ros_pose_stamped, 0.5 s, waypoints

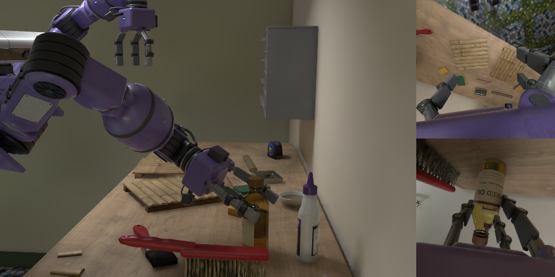R 476 -635 95, 37 -80 -47, 91 42 0, 54. L 484 -65 376, 0 0 -100, 0 100 0, 128. Camera -132 -1365 413, 55 82 -18, 83 -55 0
right_pose: {position: {x: 0.4757, y: -0.6345, z: 0.0954}, orientation: {x: 0.461, y: 0.723, z: -0.277, w: 0.434}}
right_gripper: {position: 0.0537}
left_pose: {position: {x: 0.4840, y: -0.0650, z: 0.3764}, orientation: {x: 0.000, y: -1.000, z: 0.000, w: 0.000}}
left_gripper: {position: 0.1280}

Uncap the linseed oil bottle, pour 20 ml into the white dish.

right_pose: {position: {x: 0.4757, y: -0.6345, z: 0.0944}, orientation: {x: 0.461, y: 0.723, z: -0.278, w: 0.434}}
right_gripper: {position: 0.0741}
